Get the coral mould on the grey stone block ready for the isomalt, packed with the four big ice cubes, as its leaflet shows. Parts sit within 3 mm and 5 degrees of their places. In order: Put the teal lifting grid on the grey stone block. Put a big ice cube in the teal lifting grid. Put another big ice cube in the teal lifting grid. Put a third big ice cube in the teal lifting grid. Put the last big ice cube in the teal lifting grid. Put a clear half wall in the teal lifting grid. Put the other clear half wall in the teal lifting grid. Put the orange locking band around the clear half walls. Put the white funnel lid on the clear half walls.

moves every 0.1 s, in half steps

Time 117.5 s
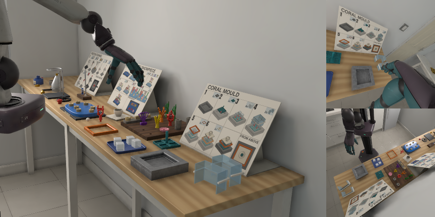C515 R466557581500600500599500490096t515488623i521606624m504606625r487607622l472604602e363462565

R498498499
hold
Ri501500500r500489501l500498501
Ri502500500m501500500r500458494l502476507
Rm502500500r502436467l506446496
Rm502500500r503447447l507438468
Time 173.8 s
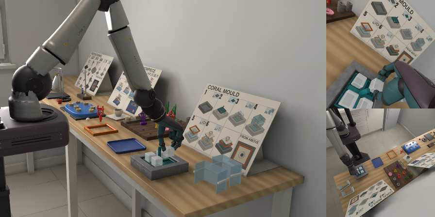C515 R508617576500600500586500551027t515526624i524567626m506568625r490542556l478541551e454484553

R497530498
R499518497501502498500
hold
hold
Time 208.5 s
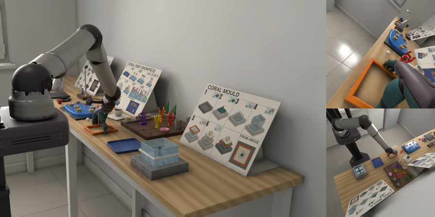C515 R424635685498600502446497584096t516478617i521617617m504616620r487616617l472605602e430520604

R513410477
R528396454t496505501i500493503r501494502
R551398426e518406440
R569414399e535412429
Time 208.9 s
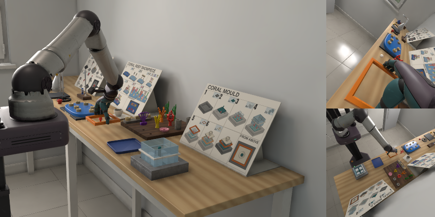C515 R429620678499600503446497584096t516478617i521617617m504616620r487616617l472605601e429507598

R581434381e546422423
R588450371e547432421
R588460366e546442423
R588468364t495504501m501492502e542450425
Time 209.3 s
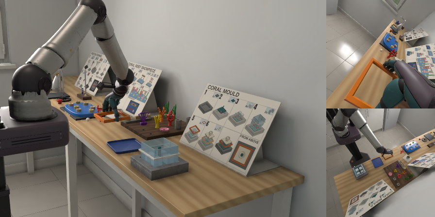C515 R442613661499600503446497584096t516478617i521617617m504616620r487616617l472606601e437495585

R589472362e540456425
R590476360e536462428
R590478360e534468431
R588480359e530474433
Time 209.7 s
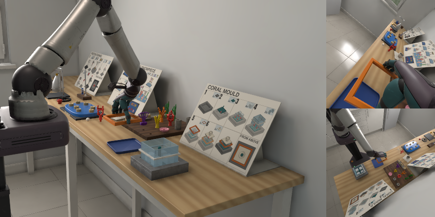C515 R458609637499600503446497584096t515478617i521617618m505616620r487616617l472606601e443488573

R588482359e530478436
R588482359e529482438
R588482359t496503501r501493503e530486441
R587482361e529490442
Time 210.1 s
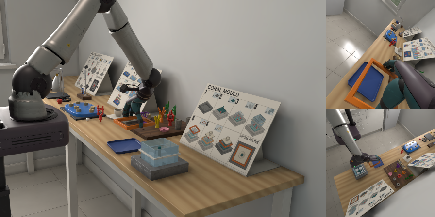C515 R473606616499600503446497584096t515477617i521616618m505616620r488616617l472606601e448485563

R587482361e529496445
R587484361e531500449
R590486360498498499500t497504501i500495502r500492503e535506451
R585494364e538512453
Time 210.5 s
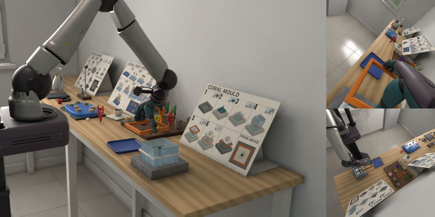C515 R487604594499600503446497584096t514477617i521616618m505616620r488615617l472606601e453484554

R576504378
R563516398
R544528426
R528532454
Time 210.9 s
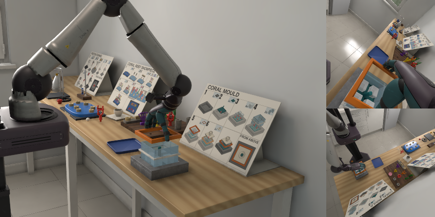C515 R497606580499600502446497584096t515477617i521616618m505616620r487615617l472606601e460488549

R513524477t498504501
hold
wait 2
R498500499
R498502499
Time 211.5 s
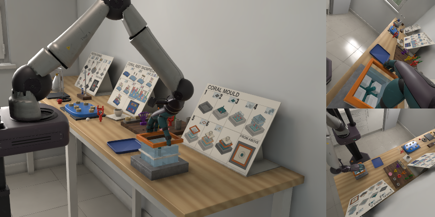C515 R499609577499600502446498584096t516477617i521616618m505616620r487615617l472606601e462490548

R499506497499500502500
R499510497
R501512496501500503500
R498514496
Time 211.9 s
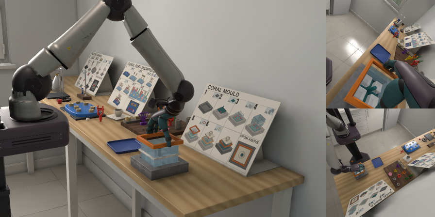C515 R499610577498600502446498584096t516477617i521616618m505616620r487615617l472606601e463491549

R498514496
R497512498
R498512499
R498512499
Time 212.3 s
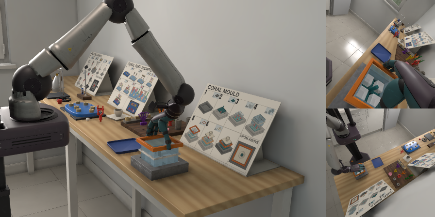C515 R499613577497600502446497584096t516477617i521616618m505616620r487615617l472606601e465493549

R498512499
R499514497
R498514499m500492502r501491503
R498514499
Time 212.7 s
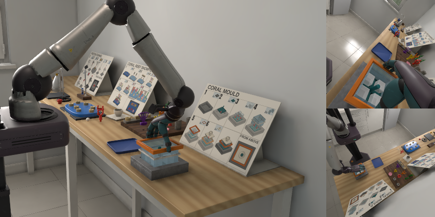C515 R499615577497600502446497584096t516477617i521616618m505616620r487615617l472606601e466494549

R498512499
R498512499
R499512497
R499514497
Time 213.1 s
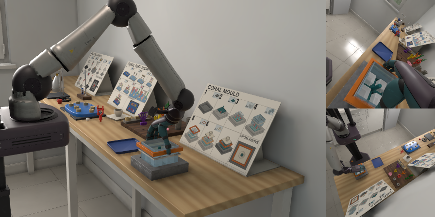C515 R499617577497600502446497584096t516477617i521616618m504616620r487615617l472606601e467495549

R498514499
R498512499
R498512499
hold
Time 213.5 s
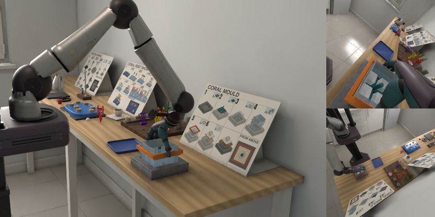C515 R499619577497600502446497584096t516477617i521616618m504616620r487615617l472606601e468497549

hold
R498498499
hold
hold
Rt496504501i500495502l500499500
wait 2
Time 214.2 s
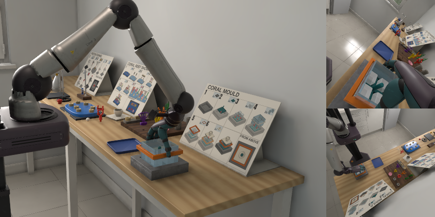C515 R499619577497600502446497584096t516477617i521616618m504616620r488615617l472605602e468497549

Ri500496502r500492503l500498501
Rt497502501i500498501m500497501r500497501l500501500
Rt500499500i500501500m500501500r500501500
Rt504497498i500503498m500503498r500503498l500502499
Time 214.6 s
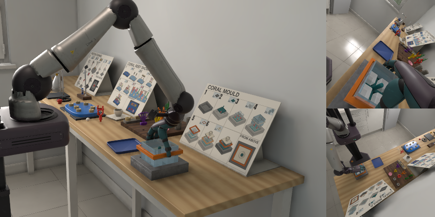C515 R499619577497600502445497584096t516476617i521618617m504617620r487616617l473605602e468497549

Rt501496497i500505496m500504496r500504497l500504497
Rt500494495i500507494m500507493r501506495l499514488
Rt497496496i500504497m500506495r500507494l499515487
Rt498498498m500504497r500505496l499512490
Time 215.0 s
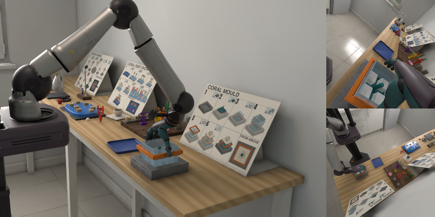C515 R499619577497600502446497584096t516469612i521624612m504624614r488623611l472616593e468497549

Rm500501500r500502498l499504496
R498484499t500501501l499502498
R498462499
R497430512498512499500
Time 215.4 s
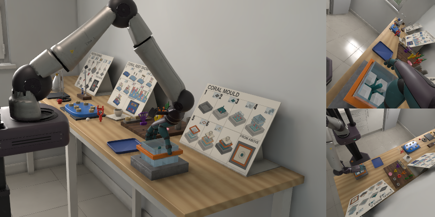C515 R499617577497600502446497584096t515470613i521623613m504624614r488624611l471619590e467496549

R493406532498526499500
R488400566497540498500
R484406597497548498500
R479424615497548498500
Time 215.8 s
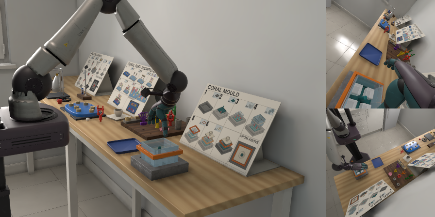C515 R497602587499600501464499593096t515470613i521623613m504624614r488624610l471620590e456485551

R479442618498546499500
R482460600498538499500
R486472579499530497500
R490482551499520497500
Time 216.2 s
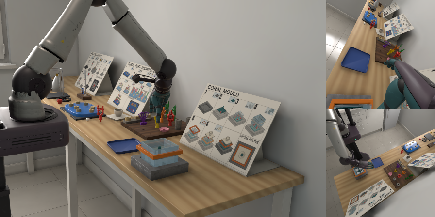C515 R494595603500600499484501599096t515470613i521623613m504624614r488624610l471620590e446480555

hold
hold
hold
hold
R498498499 B500501500
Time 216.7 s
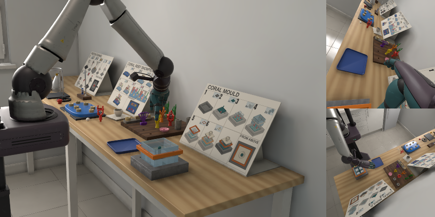C515 R494595605500600499487501599096t515470613i521623613m504624614r488624610l471620590e444479556

B501506500
B502514500
B504524500
B506533500
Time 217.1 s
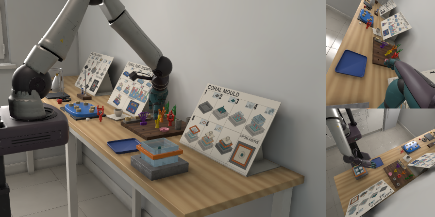C515 R492594609500600500487500599096t515470613i521623613m504624614r488624610l471620590e442479561

B508541500
B508549500
B509555500
B510561500
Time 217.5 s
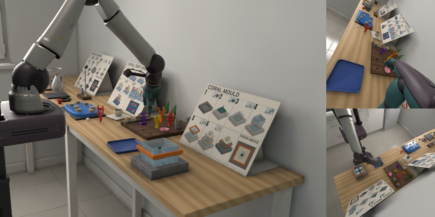C515 R484595628500600500487500599096t515470613i521623613m504624614r488624610l471620590e435479579

B512566500
B512570499
B513572499
B513573500
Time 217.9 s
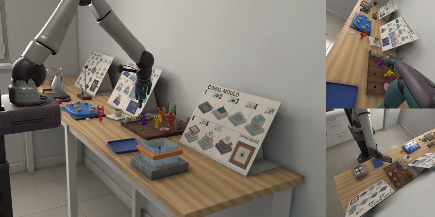C515 R473595654500600499487501599096t515470613i521623613m504624614r488624610l471620590e424479605

B513573501
B512572500
B511570500
B511566500
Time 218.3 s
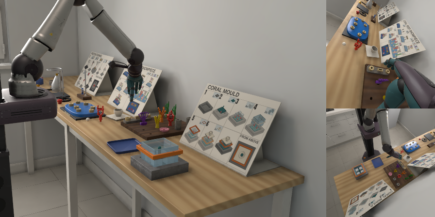C515 R461595682500600499487501599096t515470613i521623613m504624614r488624610l471620590e412479632

B511561500
B510555499
B508549500
B507541500
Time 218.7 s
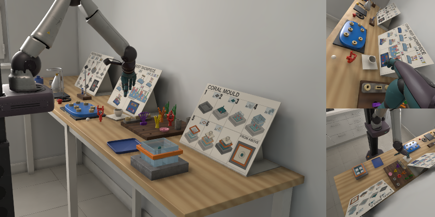C515 R452595703500600499487501599096t515470613i521623613m504624614r488624610l471620590e403479654

B506533500
B504524500
B502515500
hold
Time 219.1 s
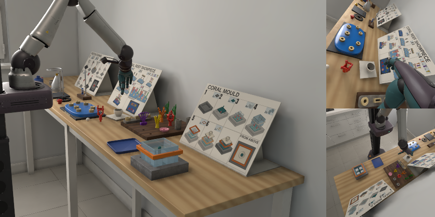C515 R448595714500600499487501599096t515470613i521623613m504624614r488624610l471620590e398479664

hold
hold
hold
hold
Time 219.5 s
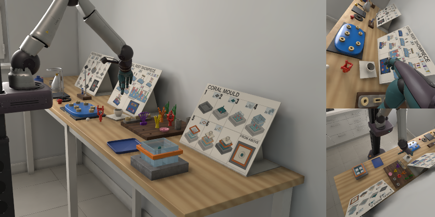C515 R448595713500600499487501599096t515470613i521623613m504624614r488624610l471620590e398479664

R495500518500506500500
R494500539500514500500
R489504572500522500500
R487512597500530500500
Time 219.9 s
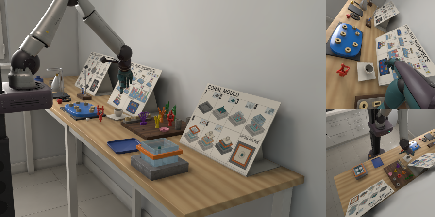C515 R447595717500600499491501600096t515470613i521623613m504624614r488624610l471620590e397479666

R483530613500536500500
R482548618501540498500
R485566598501538498500
R489576572501536498500
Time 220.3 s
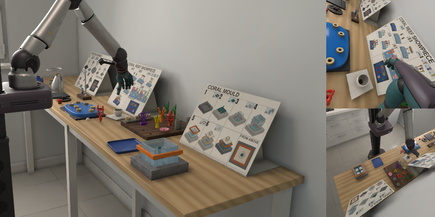C515 R444601736500600499513501599096t515470613i521623613m504624614r488624610l471620590e396484676

R494574542501530498500
R495562518503522499500
R497540505
R498520499
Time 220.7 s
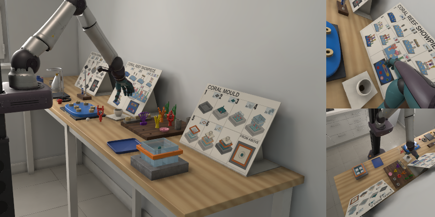C515 R444612742500600500527500596096t515470613i521623613m504624614r488624610l471620590e400489680

R498506499500502500500
hold
hold
hold
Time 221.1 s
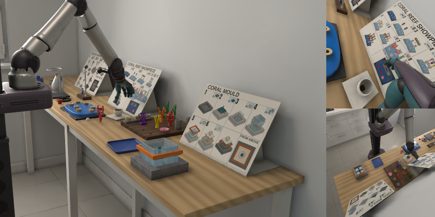C515 R443613742500600500528500596096t515470613i521623613m504624614r488624610l471620590e400490680

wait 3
R501498496
hold
hold
Ri500499501m500499500
Rt500504503i501495504m500497502r500491504l500499501
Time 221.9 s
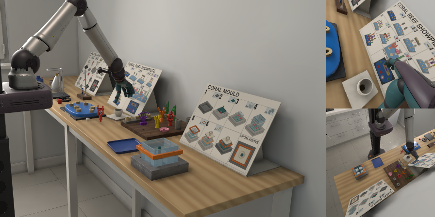C515 R444613742500600500528500596096t515470613i521623613m504623614r488624611l471620590e400490680

Rt502509507i502490508m501492506r499459506l501478514
Rt500514509i502486509m502487509r501424482l505443512
Rt500514507i502488507m502486509r502429459l508424484
Ri501491504r503458453l506443458
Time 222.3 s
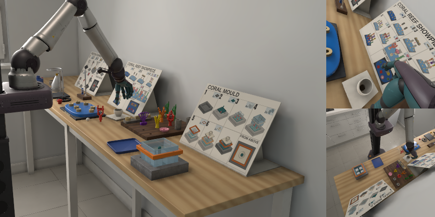C515 R444613742500600500528501596096t516485622i524609623m506610624r489545587l477550593e400490680

Rt499505502r502489473l504474460
Rm500498501l501496481
Rm500499500r500500498l501500497
Rr500500498l501500498
Rr500500498
R496504499t500510501i500485501m500489500r500500496l500500497e509502494
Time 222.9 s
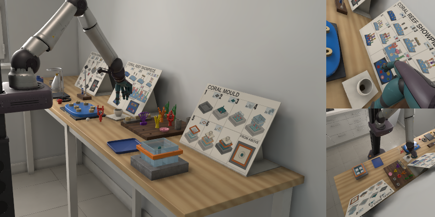C515 R444613742500600500528500596096t515488623i524606624m506606625r490540569l479539562e400490680

R487514501t500511501i500484501m500488500r500500497e516506494
R479532503t500513501i500486501m500488500e524516497
R474550502501500498500t500512500i500495500m500488500e527528506
R474562502t500505500i500494500m500494500
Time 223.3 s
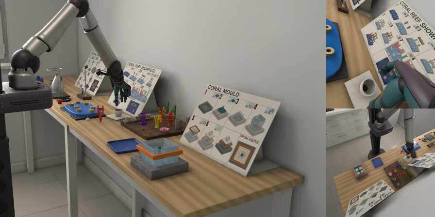C515 R441617743500600500528500596074t515502624i524589626m506592625r490540566l479539560e403491680

R483564501t500505500m500495500
R489554498i500499500m500499500
R497540498t500508500i500499500m500496500r500500499l500501499
R498524496t500501500i500499500m500499500r500500499
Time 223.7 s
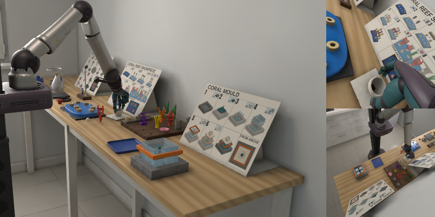C515 R439625743500600500528500596065t515506624i524586625m506588625r490540566l479539560e406497684

R499512497t500506500i499495500m500497500
Rt500499500i500499500m500499500r500500501l500500501
Ri500501500r500500501
hold
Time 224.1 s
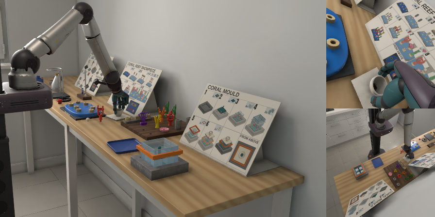C515 R439628743500600500528500596060t515509624i524585625m506585625r490540566l478539560e406498685

hold
Rt500504500i500495500m500495500
Rt500505500
Ri500495500m500495500
Rt500504500i500495500m500495500
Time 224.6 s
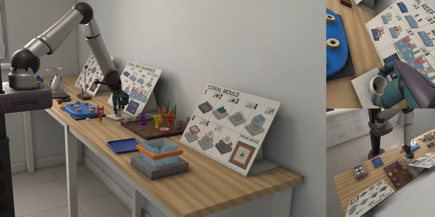C515 R439628743500600500528500596051t515514624i524580625m506580625r490540566l478539560e406498685

Rt500504500i500495500m500495500
Rt500504500i500495500m500495500
Rt500499500i500499500m500495500
Ri500501500m500495500
Rt501506499i500497499m500498499r500500499l500500499
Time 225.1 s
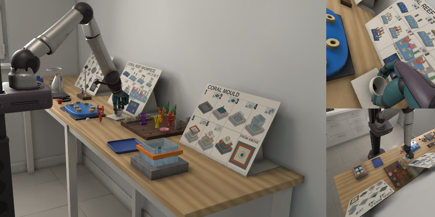C515 R439628743500600500528500596047t515513625i524577625m506574626r490540566l478539560e406498685

Rt501515498i499494499m500496498r500500497l500500497
R499496497t501521497i499491499m500494498l501500497
R499476497t501518497m500493498r500500497
R499450497t501518497i499490499m500491498r500500497l501501498
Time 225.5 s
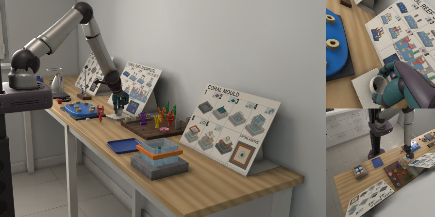C515 R439626743500600500528500596043t515517624i524576625m506575625r490540563l479539557e406498684

R499412497500502500500t501517497l501500498
R499384494500504500500r500500497l500500498
R504358483r500500497l500500498
R509348468500504500500
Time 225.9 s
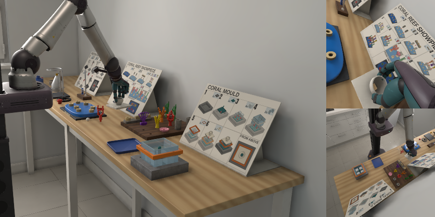C515 R440608742501600500529499596043t515517624i524575626m506574625r490540560l479540554e401488677

R519356436500504500500r500501497l500501498
R529378402499506502500
R541414369499506502500
R550448348501506503500r500501499l500501498
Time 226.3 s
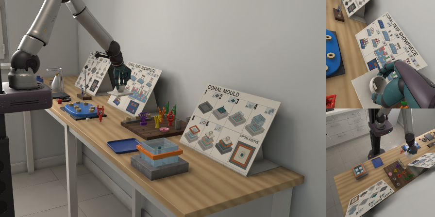C515 R444591731501600500531500595043t515517624i524575626m506574625r490541558l478541553e388476668

R552478338
R554492334499506502500
R554500334r499501499
R554500334500506500500
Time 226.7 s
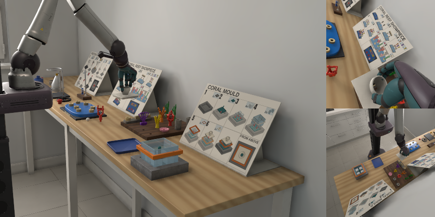C515 R454588702500600500534500594043t515517624i524575626m506574625r490542557l478542551e390473658

R552502333e535502451
R552502333500504500500e539506452
R552502333500504500500e544510452
R554502334500506500500
